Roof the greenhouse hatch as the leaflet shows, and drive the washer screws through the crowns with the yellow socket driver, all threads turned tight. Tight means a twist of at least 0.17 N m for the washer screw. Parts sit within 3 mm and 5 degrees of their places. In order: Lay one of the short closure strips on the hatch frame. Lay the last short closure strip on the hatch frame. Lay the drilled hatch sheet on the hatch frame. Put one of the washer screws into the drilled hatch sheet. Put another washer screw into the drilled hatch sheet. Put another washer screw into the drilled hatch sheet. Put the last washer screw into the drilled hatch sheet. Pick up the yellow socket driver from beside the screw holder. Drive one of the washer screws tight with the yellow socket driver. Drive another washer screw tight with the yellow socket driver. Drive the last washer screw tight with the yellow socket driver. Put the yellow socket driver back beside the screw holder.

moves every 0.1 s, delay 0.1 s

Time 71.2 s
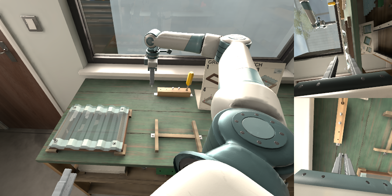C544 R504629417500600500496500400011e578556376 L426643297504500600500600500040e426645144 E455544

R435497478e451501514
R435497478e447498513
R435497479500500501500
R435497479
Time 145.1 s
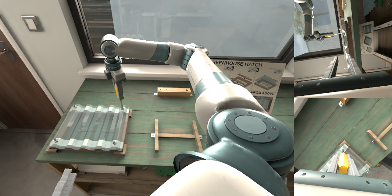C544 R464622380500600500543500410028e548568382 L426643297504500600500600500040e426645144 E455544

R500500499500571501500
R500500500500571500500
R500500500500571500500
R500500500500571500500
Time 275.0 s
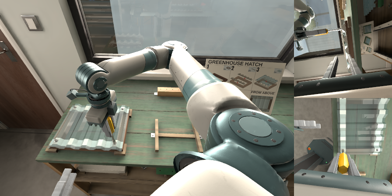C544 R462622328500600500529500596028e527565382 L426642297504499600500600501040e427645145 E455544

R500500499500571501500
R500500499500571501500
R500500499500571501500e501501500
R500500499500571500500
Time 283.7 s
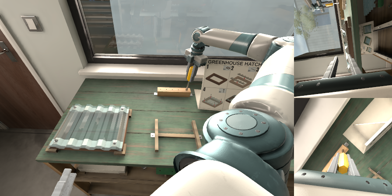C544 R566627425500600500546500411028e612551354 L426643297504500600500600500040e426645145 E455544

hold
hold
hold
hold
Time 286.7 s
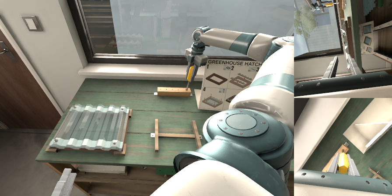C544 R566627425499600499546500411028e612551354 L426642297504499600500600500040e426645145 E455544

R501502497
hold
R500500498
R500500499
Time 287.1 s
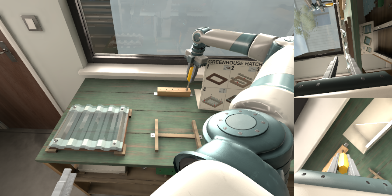C544 R566628424500600500546500411028e612550353 L426642297504500600500600500040e426645144 E455544

R500501499
R500502499501500500500
R500503499
R500503499501500501500
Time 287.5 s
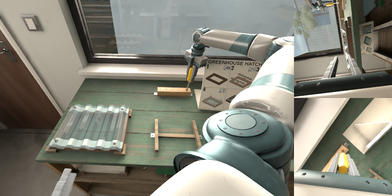C544 R566629424500600500546500411028e612550354 L426642297504500600500600500040e426645144 E455544

R500502499
R500502499
R500502499
R500503499
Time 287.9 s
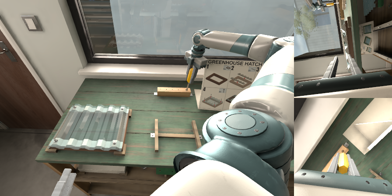C544 R566630424499600501546501411028e613550353 L426642297504500600500600500040e426645144 E455544

R500503499
R500502499
R500502499
R499502499
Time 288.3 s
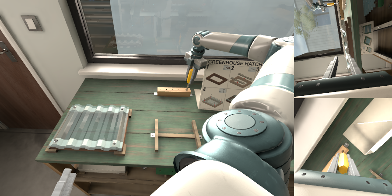C544 R566632424499600501546501411028e612550353 L426642297504500600500600500040e426645144 E455544

R499503499
R499503499
R500503499
R500502499
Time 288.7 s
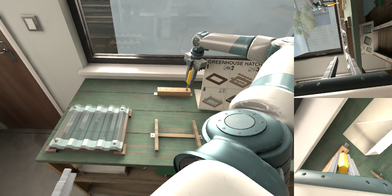C544 R566633424499600500546501411028e612551354 L426642297504500600500600500040e426645144 E455544

R500502499
R500502499
R500503499
R500503499
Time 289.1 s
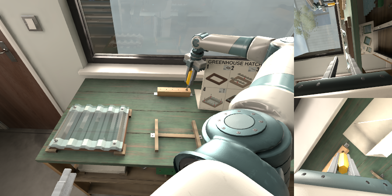C544 R566635425499600500546501411028e612551354 L426642297504500600500600500040e426645144 E455544

R500503499
R500502499
R500503499
hold
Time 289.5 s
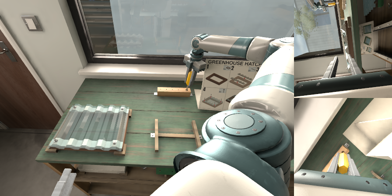C544 R566636425499600500546501411028e612551354 L426642297504500600500600500040e426645145 E455544

R500504499
hold
R500503499500499500500
R500502499
R501502498499499500500
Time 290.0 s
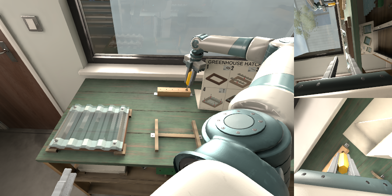C544 R566636425499600500547501411028e612551355 L426643297504499600500600500040e426645145 E455544

R500499499500500500500
hold
hold
hold
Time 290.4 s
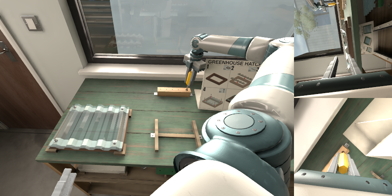C544 R566636425499600500547500412028e612551354 L426642297504500600500600500040e426645145 E455544

hold
R500499499501500500527
hold
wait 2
R500497498
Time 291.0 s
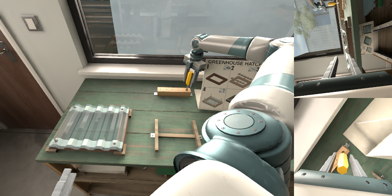C544 R566636425499600501547501412055e612551354 L426642297504500600500600500040e426645144 E455544

R500489498
R500479499
R500463499
R500450499
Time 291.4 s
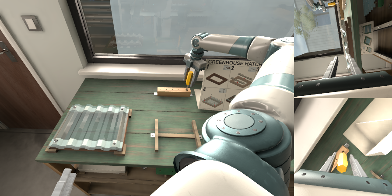C544 R566633424499600501547501412055e612551354 L426642297504500600500600500040e426645144 E455544

R500440498
R500437496
R496444483
R492455467
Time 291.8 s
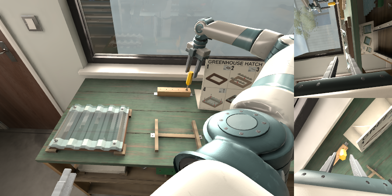C544 R566615424499600501547501412055e613549353 L426642297504500600500600500040e426645144 E455544

R487470453
R486483448
R487491454
R490496464
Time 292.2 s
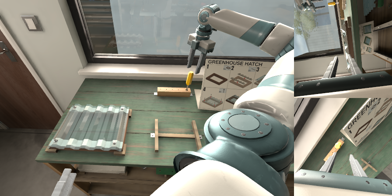C544 R562603412499600502547502412055e618545347 L426642297504499600500600501040e426645144 E455544

R494498478
hold
hold
hold
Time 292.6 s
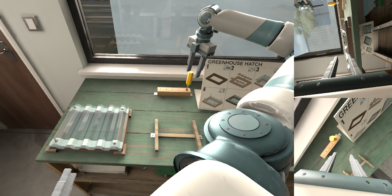C544 R560602403499600501547502412055e621543344 L426642297504500600500600500040e426645145 E455544

hold
hold
hold
hold
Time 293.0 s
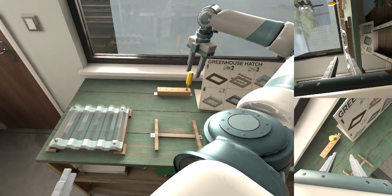C544 R560602403499600501547501412055e621543344 L426642297504500600500600500040e426645145 E455544

hold
hold
hold
hold
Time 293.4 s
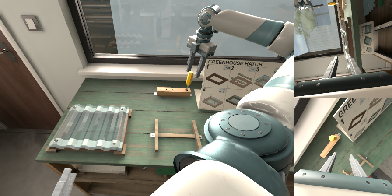C544 R560602403499600501547501412055e621543344 L426642297504500600500600500040e426645145 E455544

done
